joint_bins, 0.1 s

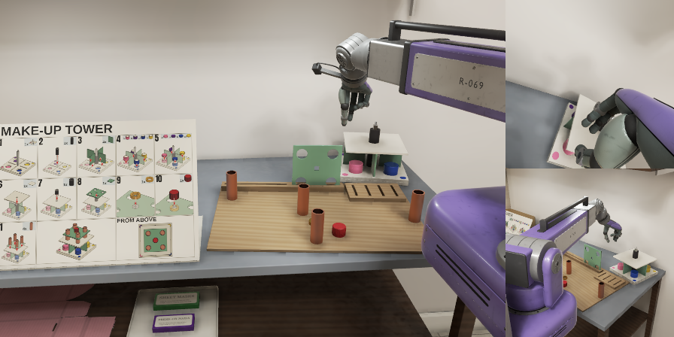R joints -15 89 92 -29 -60 53, 721 111 194, 7 3 -100, 87 -49 5, 26, tips 15 27 122, 24 68 123, 7 67 123, -8 31 78, -18 32 70. Torso joints 695. Base. Camera -376 524 538, 91 -13 -39, -14 -99 -1

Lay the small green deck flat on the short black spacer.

122 126 123 132 131 117 55 128 128 128 128 128 128 128 128 128 128 128 128 128 128 128 128 128 128 128
